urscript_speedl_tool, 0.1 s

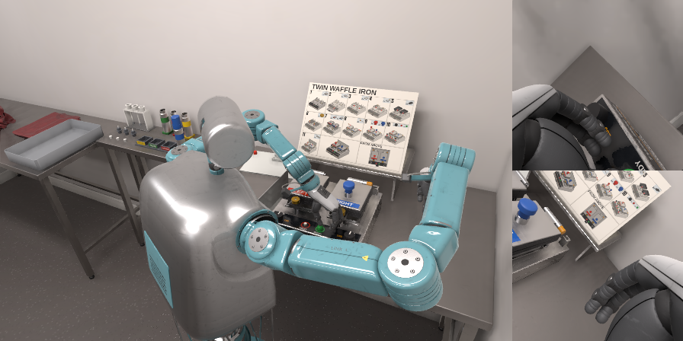R 391 619 749, 1 100 0, 27 0 96, 34, tips 15 22 125, 23 71 126, 6 71 125. L 159 793 888, 0 100 0, -87 0 49, 23, tips 15 -28 124, 23 -66 125, 7 -66 125. Base. Camera 909, -5 54 84, 100 9 0

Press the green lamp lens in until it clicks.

speedl(in_tool([0.000, 0.000, 0.000, 0.00, 0.00, 0.00]), a=5) # right
rq_move(164) # right
set_thumb([0.000, 0.000, 0.000]) # right
set_index([0.000, 0.000, 0.000]) # right
set_middle([0.000, 0.000, 0.000]) # right
speedl(in_tool([0.001, -0.002, -0.076, 0.00, 0.00, 0.00]), a=5) # left
rq_move(190) # left
set_thumb([0.000, 0.000, 0.000]) # left
set_index([0.000, 0.000, 0.000]) # left
set_middle([0.000, 0.000, 0.000]) # left
set_base([0.000, 0.000, 0.00])
